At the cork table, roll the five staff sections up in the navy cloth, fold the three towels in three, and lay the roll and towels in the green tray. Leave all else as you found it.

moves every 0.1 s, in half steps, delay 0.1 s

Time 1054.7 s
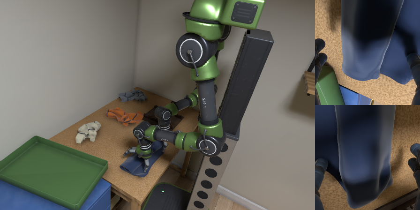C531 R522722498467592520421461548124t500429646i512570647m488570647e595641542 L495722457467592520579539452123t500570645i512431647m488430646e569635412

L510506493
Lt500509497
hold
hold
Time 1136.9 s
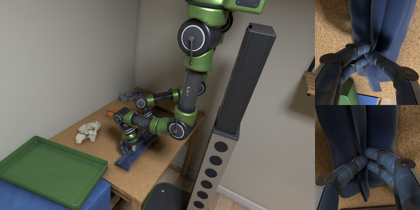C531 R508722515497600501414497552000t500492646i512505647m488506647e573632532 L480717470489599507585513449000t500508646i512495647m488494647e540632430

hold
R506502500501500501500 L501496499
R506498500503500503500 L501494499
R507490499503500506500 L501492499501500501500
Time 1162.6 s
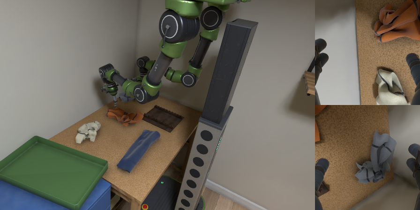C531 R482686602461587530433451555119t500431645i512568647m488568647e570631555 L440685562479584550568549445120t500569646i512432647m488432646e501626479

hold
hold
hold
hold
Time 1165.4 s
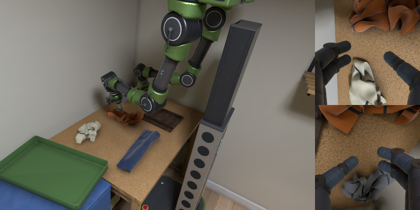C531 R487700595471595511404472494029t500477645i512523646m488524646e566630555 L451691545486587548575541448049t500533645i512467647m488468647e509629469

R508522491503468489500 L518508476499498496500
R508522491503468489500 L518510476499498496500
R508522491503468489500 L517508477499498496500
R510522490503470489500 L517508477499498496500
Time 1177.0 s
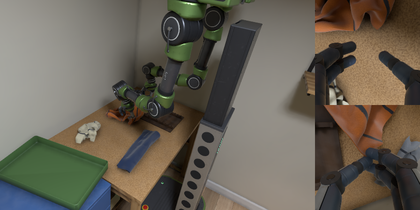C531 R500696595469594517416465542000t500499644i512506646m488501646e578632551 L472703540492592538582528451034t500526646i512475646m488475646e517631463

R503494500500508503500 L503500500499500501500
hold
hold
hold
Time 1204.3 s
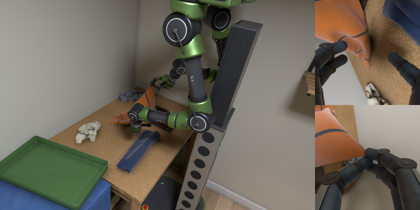C531 R510652560426551544457414526000t500500644i512505646m488501646e627620559 L491698510503557582498582443060t500539646i512462646m488462646e560623434

hold
hold
hold
hold
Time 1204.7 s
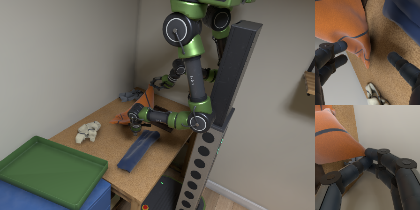C531 R510652560426551544457414526000t500500644i512505646m488501646e627620559 L490698510503557582498582443060t500539646i512462646m488462646e560623434

hold
hold
hold
hold
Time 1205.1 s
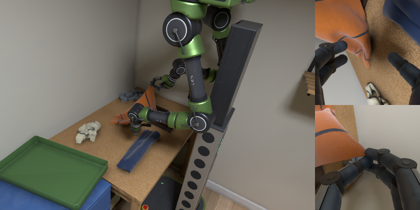C531 R510652560426551544457414526000t500500644i512505646m488501646e627620559 L490698510503557582498582443060t500539646i512462646m488462646e560623434

hold
hold
hold
hold
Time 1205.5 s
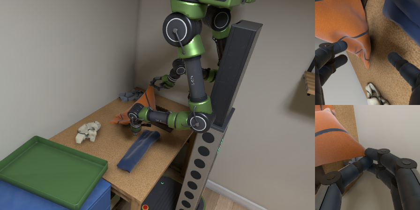C531 R510652560426551544457414526000t500500644i512505646m488501646e627620559 L491698510503557582498582443060t500539646i512462646m488462646e560623434

hold
hold
hold
hold
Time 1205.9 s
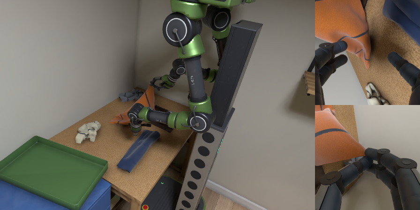C531 R510652560426551544457414526000t500500644i512505646m488501646e627620559 L490698510503557582498582443060t500539646i512462646m488462646e560623434

hold
R497500503 L497500503 B498500500
R494500506 L493500504 B496501500
R492498509 L490498507 B495501500
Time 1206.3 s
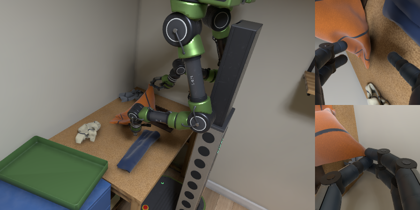C531 R510652560426551544457414526000t500500644i512505646m488501646e628620558 L490698510503557582498582443060t500539646i512462646m488462646e560623433

R489498509 L489498509 B493502500
R486498511 L487500513 B491502500
R483500514 L485500516 B489502500
R480498517 L482500518 B489502500
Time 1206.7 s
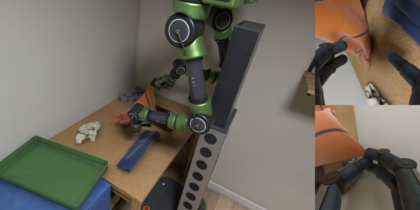C531 R511652560426551544457414526000t500500644i512505646m488501646e628621554 L491698510503557582498582443060t500539646i512462646m488462646e560624432

R479500521 L479498521 B487503500
R476500524 L475498523 B486503500
R475500526 L472498526 B485503500
R473498524 L472500526 B485503500
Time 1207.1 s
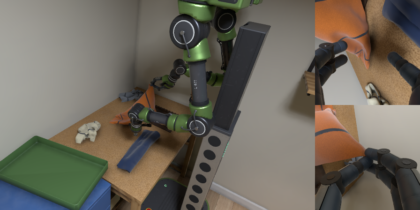C531 R511652560426551544457414526000t500500644i512505646m488501646e629623543 L491698509503557582498582443060t500539646i512462646m488462646e560626430

R472498526 L470500527 B484504500
R472498526 L470500527 B484504500
R472498528 L470500527 B484504500
R472500528 L473500527 B484503500
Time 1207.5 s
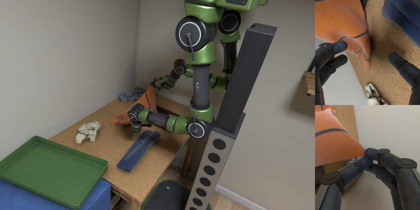C531 R511652559426551544457414526000t500500644i512505646m488501646e629625537 L491698509503557582498582443060t500539646i512462646m488462646e559628428

R472500528 L473498527 B484503500
R473500527 L473498527 B485503500
R475498526 L475498526 B486504500
R476498521 L475500523 B486503500
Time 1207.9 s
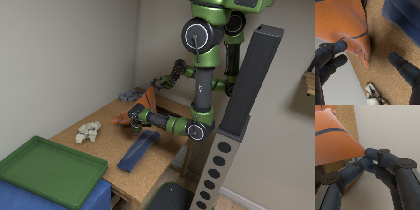C531 R511652560426551544457414526000t500500644i512505646m488501646e628627530 L491698510503557582498582443060t500539646i512462646m488462646e559630427

R477500520 L477500520 B487503500
R482500518 L479498518 B489502500
R483498517 L483498517 B491502500
R486500514 L485500516 B492502500
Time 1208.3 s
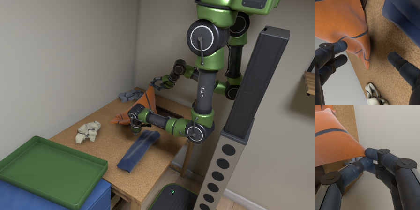C531 R511652559426551544457414526000t500500644i512505646m488501646e627629524 L491698509503557582498582443060t500539646i512462646m488462646e558631426

R487500513 L487500513 B494502500
R492500509 L492500509 B495501500
hold
R499498501
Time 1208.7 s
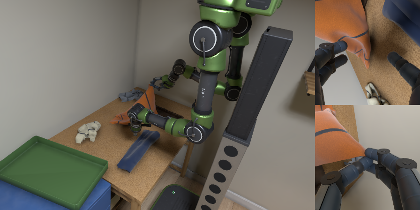C531 R511652560426551544457414526000t500500644i512505646m488501646e626629523 L491698510503557582498582443060t500539646i512462646m488462646e558631425

hold
hold
hold
hold
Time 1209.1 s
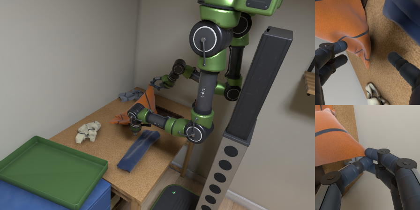C531 R510652560426551544457414526000t500500644i512505646m488501646e626629523 L490698510503557582498582443060t500539646i512462646m488462646e557631425

hold
hold
hold
hold
L503500497501498499500
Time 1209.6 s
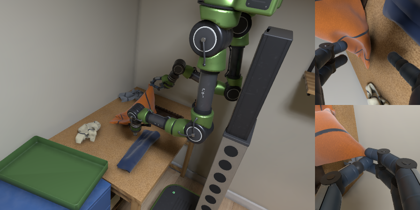C531 R510652560426551544457414526000t500500644i512505646m488501646e626629523 L490698510503557582498582443060t500539646i512462646m488462646e557631425

R500498497 L503500494501494496500
R500498494500498500500 L506500489501486493500
R499498493 L508498483503480489500
R496498490500496500500 L511498477504474484500
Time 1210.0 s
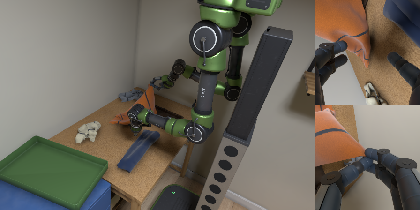C531 R510652560426551544457414526000t500500644i512505646m488501646e626629523 L491698509501557582502582443060t500539646i512462646m488462646e558631425

R493498487 L513500473506470483500
R490498484500496500500 L513500473504468482500
R489498483 L511500474504466482500
R487498482500496500500 L511498474506466480500
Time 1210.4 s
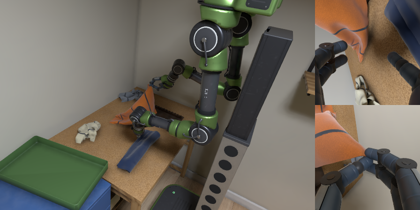C531 R509652558425551543456414525000t500500644i512505646m488501646e625630523 L492698505493555583519583447060t500539646i512462646m488462646e563630423

R487498479 L511498474506466480500
R486498477501496501500 L511498477506468480500
R484498476501496501500 L511500477506468480500
R481498476 L510500479506468480500
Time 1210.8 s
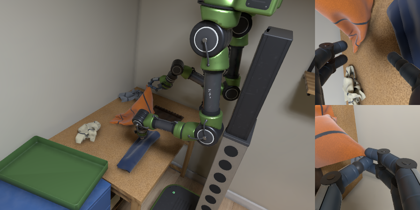C531 R506652554424550541456414524000t500500644i512505646m488501646e623630525 L494697501481554582541580456060t500539646i512462646m488462646e569629420

R480496475500496500500 L510500479506466480500
R479498473500496500500 L508498480504466482500
R479498473500496500500 L508500480504466482500
R477500472500496500500 L507498482504468482500
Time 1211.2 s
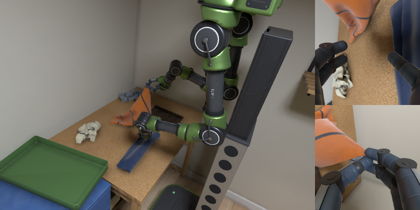C531 R503651550423550540455413523000t500500644i512505646m488501646e621631526 L495698498473555579556576467060t500539646i512462646m488462646e572628419

R477498472499496501500 L508500483506468480500
R476498470499496501500 L506498486507466482500
R476498470500496500500 L504498487507466482500
R474498469500496500500 L504498487507466482500
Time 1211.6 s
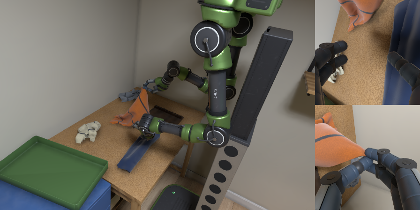C531 R498651546422550538455413522000t500500644i512505646m488501646e617631527 L495698495464556574569570481060t500539646i512462646m488462646e575627417

R474498466500494500500 L503498489507468482500
R473498465500494500500 L503500489507470484500
R473500465500492500500 L504500490508472486500
R469500463500490500500 L504502490510472487500
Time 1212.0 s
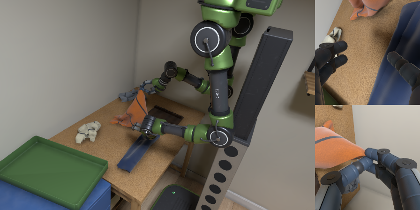C531 R493651539421550536454413521000t500500644i512504646m488501646e611632528 L496697492455558568579561500060t500539646i512462646m488462646e579625416

R467498462500490500500 L503500492511472489500
R464498459500490500500 L501502490511472489500
R463498455500490500500 L501502490511472489500
R459500454500490500500 L503502492511472489500
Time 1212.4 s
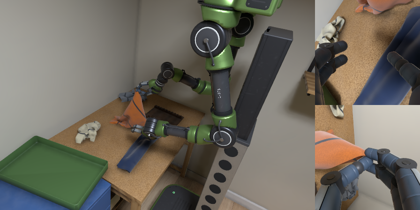C531 R488651534420550532454413518000t500500644i512504646m488501646e607632527 L496698491449557564582556515060t500539646i512462646m488462646e581624415

R456498451499490501500 L503502492511472489500
R454500449499492501500 L503502492511472489500
R454498446500490500500 L503502492511472489500
R453498445500490500500 L503502494511472489500
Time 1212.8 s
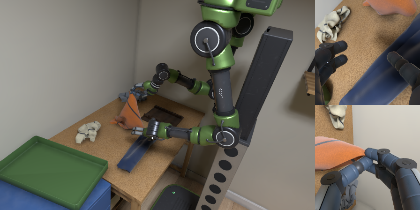C531 R480651525418550528453413516000t500500644i512504646m488501646e599632526 L496698489442557559581548533060t500539646i512462646m488462646e583623414

R452498444500490500500 L501502496510472490500
R447498442500492500500 L501504496510472490500
R446498441500490500500 L503504494511472489500
R445498439500490500500 L503504494511472489500
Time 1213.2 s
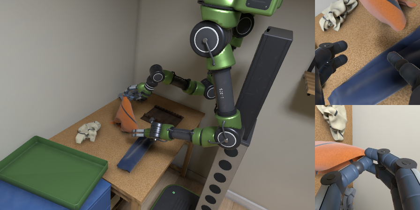C531 R471651516417550524452413513000t500500644i512504646m488501646e590631524 L495699488437558552577541549060t500539646i512462646m488462646e584622411

R446498438500490500500 L501502496511474489500
R449498441500492500500 L501502499510476490500
R454498446500492500500 L501502499508478491500
R466498461 L503502500507482493500
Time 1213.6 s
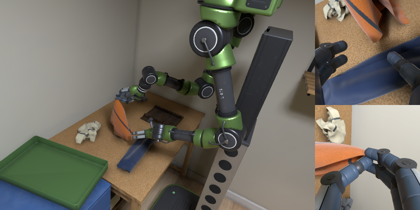C531 R461651505415550519451413510000t500500644i512504646m488501646e580629520 L495700487433559545571532563060t500539646i512462646m488462646e584621408

R479498473497496500500 L503502500504488496500
R490498487
hold
R501498501500498500500
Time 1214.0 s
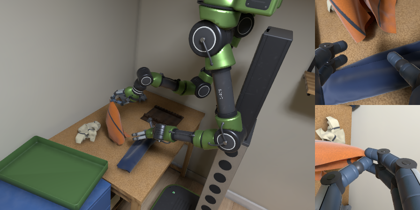C531 R456651499415550517451413510000t500500644i512504646m488501646e575627518 L495700487432560541566527570060t500539646i512462646m488462646e583621406

R503498500
R503498500 L503498500
hold
hold
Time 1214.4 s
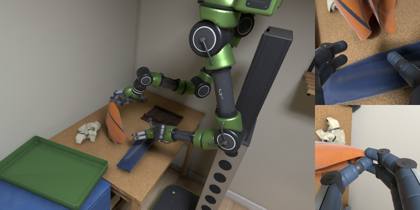C531 R456651499415550516451414510000t500500644i512504646m488501646e575627518 L495700487432560541566527570060t500539646i512462646m488462646e583621406

hold
hold
R504498501 L504498501
hold
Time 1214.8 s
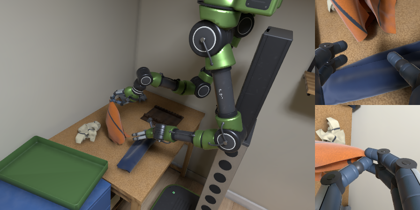C531 R456651499415550516451414509000t500500644i512504646m488501646e575627518 L495700487432560541566527570060t500539646i512462646m488462646e583621406

R504498501
hold
hold
hold
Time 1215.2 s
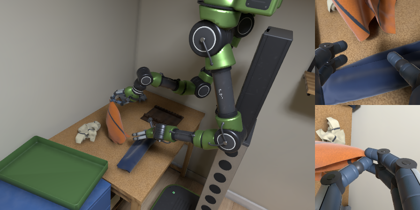C531 R456651499415550516451414509000t500500644i512504646m488501646e575627518 L496700487432560541566527570060t500539646i512462646m488462646e583621406

hold
hold
hold
hold
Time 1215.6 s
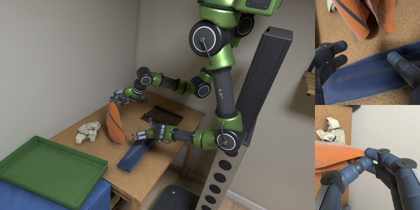C531 R456651499415550516451414509000t500500644i512504646m488501646e575627518 L496700487432560541566527570060t500539646i512462646m488462646e583621406

hold
L504498504497502500500t500492500i500508500m500508500
L506500511496504499500t500488500i500512500m500512500
L509500523489508497500t500488500i500511500m500512500
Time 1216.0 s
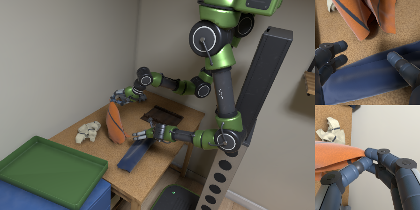C531 R456651499415550516451414509000t500500644i512504646m488501646e575627518 L496700487432561541566528569053t500535646i512466647m488465646e582621405

L510502532482512496500t500494499i500504500m500504500
L510502544476516496500t500497500i500503500m500502500
L510504549472518494500t500494498i500505499m500504499
L507506552470520493500t500487496i500510497m500510497
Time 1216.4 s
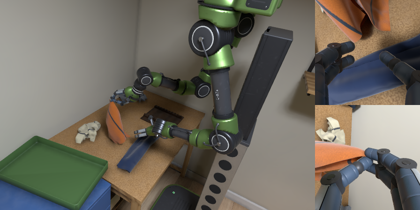C531 R456651499415550516451414509000t500500644i512504646m488501646e575627518 L497701492435565540571532563037t500527645i512473647m488473646e577623404

L509506551469520492500t500498500i500502500m500502500
L506506548469520492500t500505502i500497501m500498501
L504506547469520494500
L499508544469520494500
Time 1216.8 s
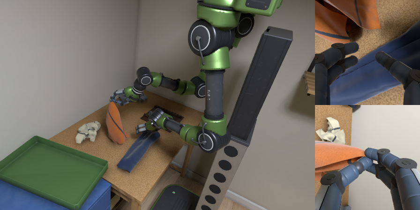C531 R456651499415550516451414510000t500500644i512504646m488501646e575627518 L498702501443574534579539547027t500522644i512478646m488477646e566627408

L499510541469520492500
L495510537469522492500
L492510534470522490500
L489510531472522489500
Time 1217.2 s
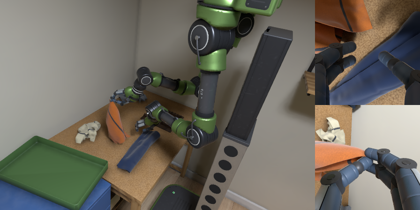C531 R456651499415550516451414510000t500500644i512504646m488501646e575627518 L498704507449582527585543530033t500526646i512475646m488475646e557630418

L487510530473524487500
L485512530474524486500
L482512530474524486500
L479514530474524486500
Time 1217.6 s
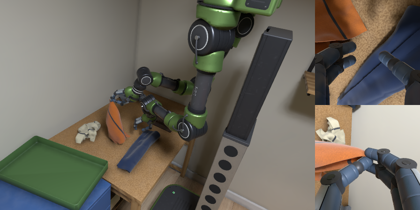C531 R456651499415550516451414510000t500500644i512504646m488501646e575627518 L496706513458589519591540510034t500526646i512475646m488475646e550632430

L476514530474526486500
L475516528474526486500
L472516528474524486500
L470518527476524487500
